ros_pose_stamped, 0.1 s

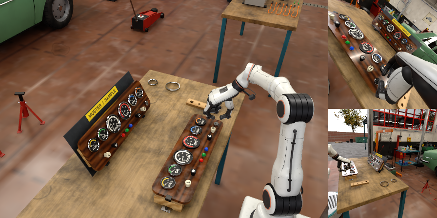R 418 -382 93, -1 1 -100, 92 39 -1, 9, tips 24 44 154, 25 86 157, 9 62 105, -14 57 94, -30 56 84. Base. Camera 210 843 1114, 29 -72 -62, -92 -40 3
pose: {position: {x: 0.4178, y: -0.3819, z: 0.0932}, orientation: {x: -0.551, y: -0.835, z: -0.001, w: 0.009}}
gripper: {position: 0.0089}
thumb: {thumb_x: 0.0239, thumb_y: 0.0439, thumb_z: 0.1543}
index: {index_x: 0.0250, index_y: 0.0861, index_z: 0.1568}
middle: {middle_x: 0.0089, middle_y: 0.0620, middle_z: 0.1053}
ring: {ring_x: -0.0137, ring_y: 0.0572, ring_z: 0.0939}
little: {little_x: -0.0300, little_y: 0.0556, little_z: 0.0845}
base: {forward: 0.0000, left: 0.0000, turn_left: 0.000}

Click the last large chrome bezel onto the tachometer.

pose: {position: {x: 0.4182, y: -0.3817, z: 0.0946}, orientation: {x: -0.615, y: -0.789, z: 0.001, w: 0.005}}
gripper: {position: 0.0054}
thumb: {thumb_x: 0.0239, thumb_y: 0.0468, thumb_z: 0.1543}
index: {index_x: 0.0255, index_y: 0.0847, index_z: 0.1561}
middle: {middle_x: 0.0088, middle_y: 0.0623, middle_z: 0.1055}
ring: {ring_x: -0.0138, ring_y: 0.0571, ring_z: 0.0934}
little: {little_x: -0.0297, little_y: 0.0556, little_z: 0.0844}
base: {forward: 0.0001, left: 0.0000, turn_left: 0.000}
